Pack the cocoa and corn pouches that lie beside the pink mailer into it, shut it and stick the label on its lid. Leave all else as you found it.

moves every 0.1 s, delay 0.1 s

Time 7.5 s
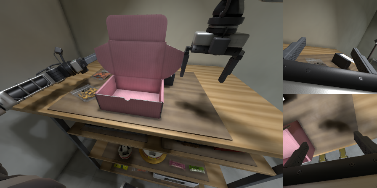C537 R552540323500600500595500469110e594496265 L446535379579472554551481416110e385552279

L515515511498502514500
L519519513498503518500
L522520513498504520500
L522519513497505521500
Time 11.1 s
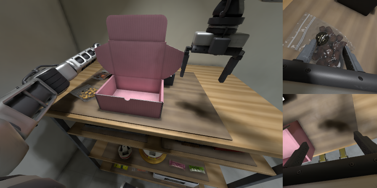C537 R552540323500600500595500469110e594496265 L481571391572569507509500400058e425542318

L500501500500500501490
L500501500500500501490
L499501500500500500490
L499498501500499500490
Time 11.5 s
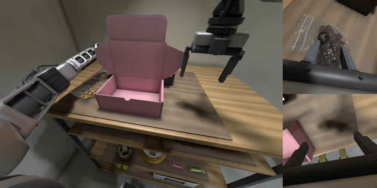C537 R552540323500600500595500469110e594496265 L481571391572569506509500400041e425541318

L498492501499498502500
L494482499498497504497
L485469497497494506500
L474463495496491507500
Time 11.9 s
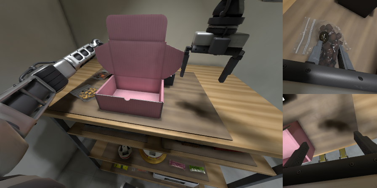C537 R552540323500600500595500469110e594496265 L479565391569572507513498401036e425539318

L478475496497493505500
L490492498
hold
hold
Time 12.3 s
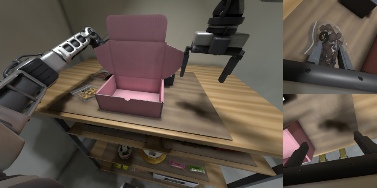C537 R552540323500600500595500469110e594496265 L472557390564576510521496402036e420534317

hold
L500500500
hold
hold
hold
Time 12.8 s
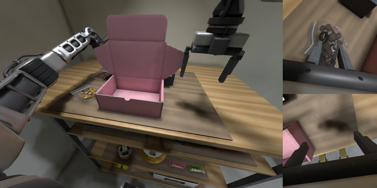C537 R552540323500600500595500469110e594496265 L472557390564576510520496402036e420534317

hold
hold
hold
hold
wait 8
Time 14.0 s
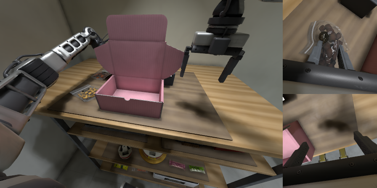C537 R552540323500600500595500469110e594496265 L472557390564576510520496402036e420534317

hold
hold
hold
hold
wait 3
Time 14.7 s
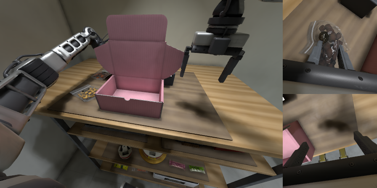C537 R552540323500600500595500469110e594496265 L472557390564576510520496402036e420534317

hold
hold
hold
hold
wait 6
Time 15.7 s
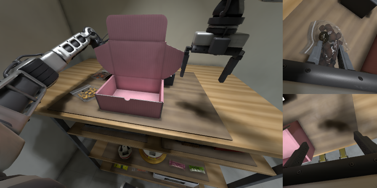C537 R552540323500600500595500469110e594496265 L472557390564576510520496402036e420534317

hold
hold
hold
hold
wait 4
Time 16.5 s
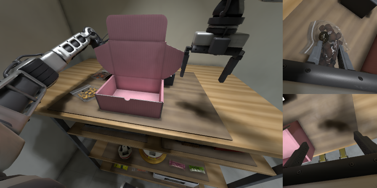C537 R552540323500600500595500469110e594496265 L472557390564576510520496402036e420534317

hold
hold
hold
hold
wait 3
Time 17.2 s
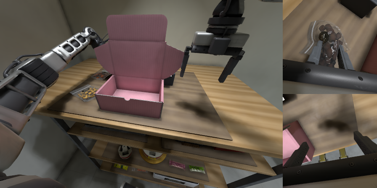C537 R552540323500600500595500469110e594496265 L472557390564576510520496402036e420534317

hold
hold
hold
hold
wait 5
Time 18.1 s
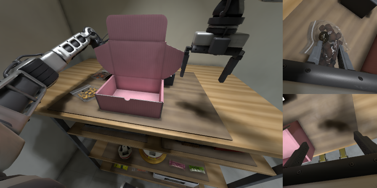C537 R552540323500600500595500469110e594496265 L472557390564576510520496402036e420534317

hold
hold
hold
hold
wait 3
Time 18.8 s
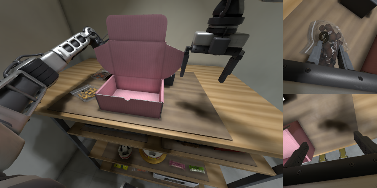C537 R552540323500600500595500469110e594496265 L472557390564576510520496402036e420534317

hold
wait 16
L490493498499497502500
L479486495497495504500
L467481491496492505500
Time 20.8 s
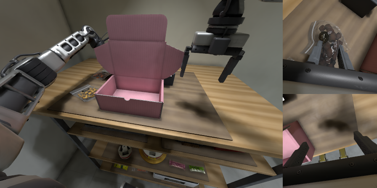C537 R552540323500600500595500469110e594496265 L469555389562578511523495403036e419533316

L460479488496490506500
L454480485495489506500
L453481481494489506500
L455482476494488505500
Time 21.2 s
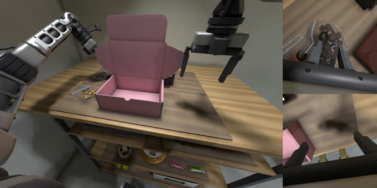C537 R552540323500600500595500469110e594496265 L452547383554583514538491408036e411529311

L458482471494488504500
L464483465493486503500
L472484460492485501500
L483485455492484500500
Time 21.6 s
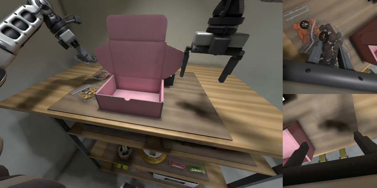C537 R552540323500600500595500469110e594496265 L435539370546587516556485419036e398527301

L495486452492482499500
L510489453492481498500
L523492456493481498500
L533495462494481499500
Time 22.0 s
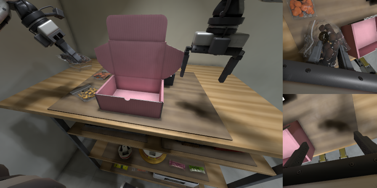C537 R552540323500600500595500469110e594496265 L435534350543588518576476439036e388528289

L540496467494482500500
L545498473495483501500
L548500479497483502500e512490517
L548501483498483503500
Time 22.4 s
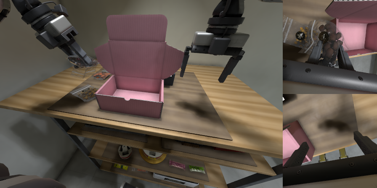C537 R552540323500600500595500469110e594496265 L452532336536590523589474464036e387528287

L548501486498484505500
L549503490499484506500
L549503492500484506500
L548503493501484507500e547473530
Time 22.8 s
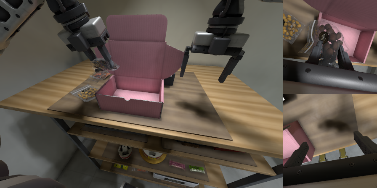C537 R552540323500600500595500469110e594496265 L473533331522593529597481487036e399521300

L546505495501484508500e547463520
L542507497502484508500e546461512
L536508497503485508500e545464506
L525510499504487507500e537471501
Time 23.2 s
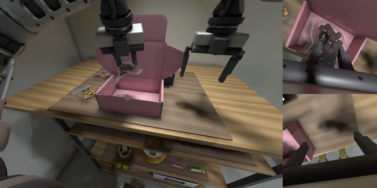C537 R552539323500600500595500469110e594496265 L492536329503594534599493510036e419507310

L515510500504489506500e528478498
L507507500502493504500e515488499
hold
hold
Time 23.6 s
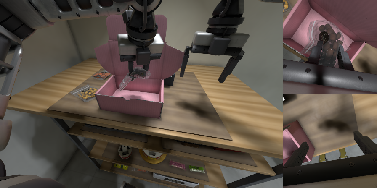C537 R552540323500600500595500469110e594496265 L498540329490592538597501524036e432497311

hold
hold
hold
hold
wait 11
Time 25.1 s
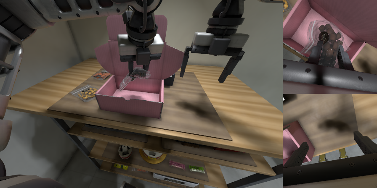C537 R552540323500600500595500469110e594496265 L498540329491592538597500523036e432497311

hold
hold
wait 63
L500516502
L501532504
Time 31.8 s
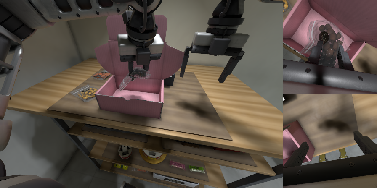C537 R552540323500600500595500469110e594496265 L498540329491592538597500523036e432497311

L501541506
L501542505
L501538503
L500531501
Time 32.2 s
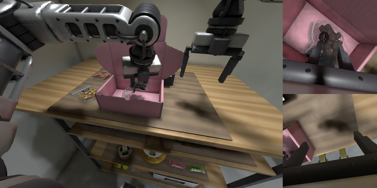C537 R552540323500600500595500469110e594496265 L499556331490592538597501523036e432504314

L500523500
L500516500
L500510500
L500505500500500500540
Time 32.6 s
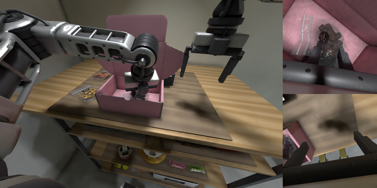C537 R552540323500600500595500469110e594496265 L499567331490592538597501523036e432510316

L500503500500500500540
L500503500500500500540
L500502500500500500511
hold
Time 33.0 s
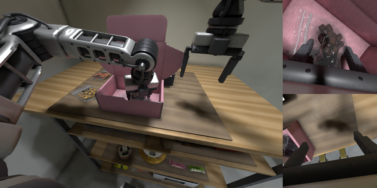C537 R552540323500600500595500469110e594496265 L499569331490592538597501523077e432510317

hold
hold
hold
hold
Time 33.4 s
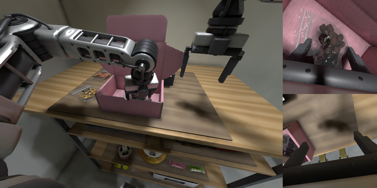C537 R552540323500600500595500469110e594496265 L499569331490592538597501523085e432510317

hold
hold
hold
hold
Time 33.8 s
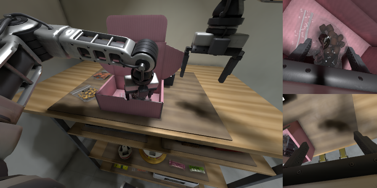C537 R552540323500600500595500469110e594496265 L499569331490592538597501523085e432510317

hold
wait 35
L500487499500503500500
L500472497499508501500e494486493
L497459496498514502500e488482489
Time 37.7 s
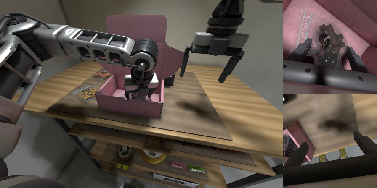C537 R552540323500600500595500469110e594496265 L499567331491592538598501522085e432509316

L492453497497520503503
L484458500496526504500
L477469504497530504505
L470484507497533505500
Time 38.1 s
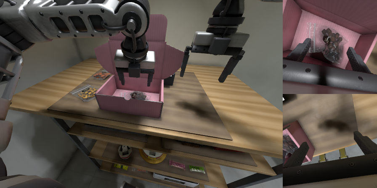C537 R552539323500600500595500469110e594496265 L495548330498593536600505493088e424503311

L466495509498533505503
L464503510498533505500
L463506510498533505503
L462508509497533505500
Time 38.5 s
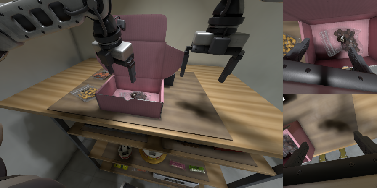C537 R552539323500600500595500469110e594496265 L481544334508595531584510447094e408511305

L461509509497532505504
L461509508497532505500e476515480
L461507507497532505503
L462506507496532505500
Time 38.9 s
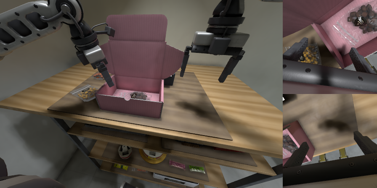C537 R552539323500600500595500469110e594496265 L464548337514597521549511414101e395520297

L463506507496533505503
L464506507496533503500
L466506506495532502500
L470509506495532501500
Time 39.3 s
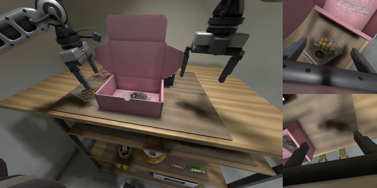C537 R552540323500600500595500469110e594496265 L448550340516598508502507400107e390524291

L475513505496531500503
L483516502497526500500
L491516500498519500500
L497511500499510500500
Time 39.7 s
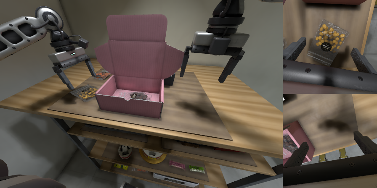C537 R552540323500600500595500469110e594496265 L437556342516599494460501409110e389527290

hold
L500500500500501500500
hold
hold
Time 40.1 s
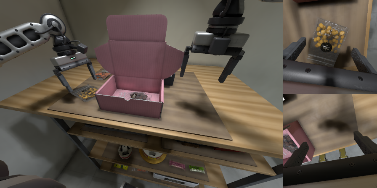C537 R552540323500600500595500469110e594496265 L436558342515598492451500413110e389527290

L502509501500498500500
L503519502500496500500
L502523501
L502522500500498500500
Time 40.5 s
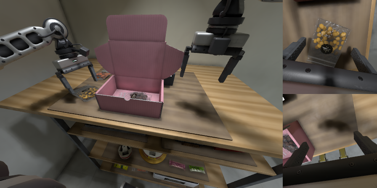C537 R552540323500600500595500469110e594496265 L437562342516598492453500411110e389528290

L501518499
L501513500
L501508500
L500505500500500500460
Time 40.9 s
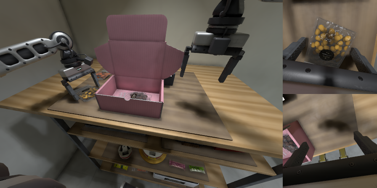C537 R552540323500600500595500469110e594496265 L437570342516598492455500411110e388530289

L500503500500500500460
L500503500500500500460
L500502500500500500490
L500500500500500500490
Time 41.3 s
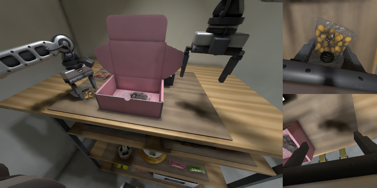C537 R552540323500600500595500469110e594496265 L437572342516598492455500411071e388530289

L500500500500500500490
L500500500500500500490
L500500500500500500490
L500500500500500500490
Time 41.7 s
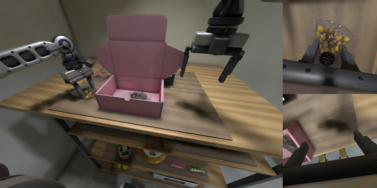C537 R552540323500600500595500469110e594496265 L437572342516598492455500411052e388530289

L500500500500500500490
L500500500500500500493
hold
hold
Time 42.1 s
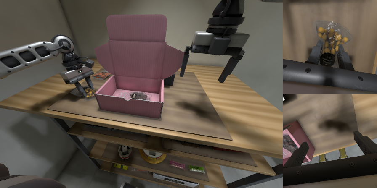C537 R552540323500600500595500469110e594496265 L437572342516598492455500411036e388530289

L501493500
L502484500501499498500
L507470499502497496500e500492498
L514459496503495494500
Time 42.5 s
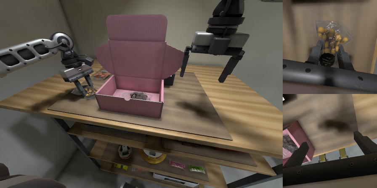C537 R552540323500600500595500469110e594496265 L438569342517598493456501410036e388530289

L526457493504493492500
L536463490504491491500
L545471488503490491500
L551479487501491493500
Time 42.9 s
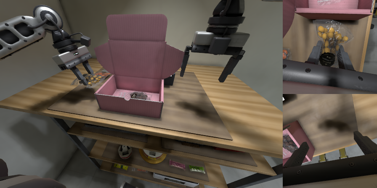C537 R552539323500600500595500469110e594496265 L448552340528596500466510407036e388526289

L553485487500491495500
L554487487499491496500e519483519
L555489487498492498500
L554491488497492499500
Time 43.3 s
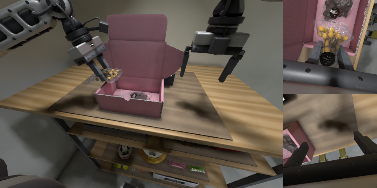C537 R552539323500600500595500469110e594496265 L471544334535594505480513403036e395521296

L552493489497492500500
L547496491498493500500
L535504493498494501500
L522510496498495501500
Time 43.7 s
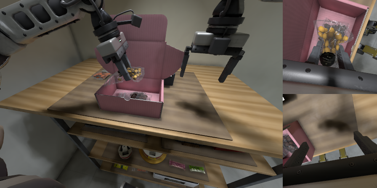C537 R552540323500600500595500469110e594496265 L493541329534594506491510401036e409513307

L510508498
hold
hold
hold
